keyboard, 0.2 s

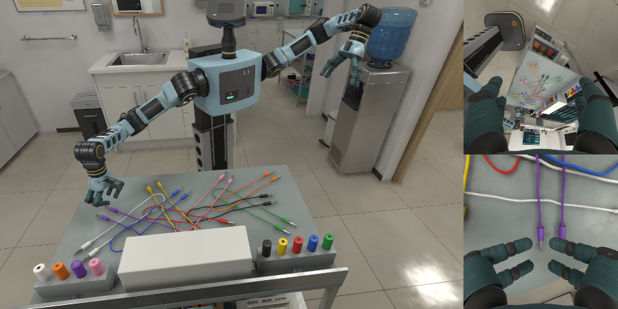R -456 683 684, 1 100 0, -45 0 -89, 20, tips 19 -18 109, 19 18 109, -19 18 109, -19 -18 109. L 408 328 976, -33 91 -23, 57 0 -82, 112, tips 19 66 131, 19 -66 131, -19 -66 131, -19 66 131. Base. Camera 734, 0 57 82, 100 1 0

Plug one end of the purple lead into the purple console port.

R> d9 f16 s3 q1 x1
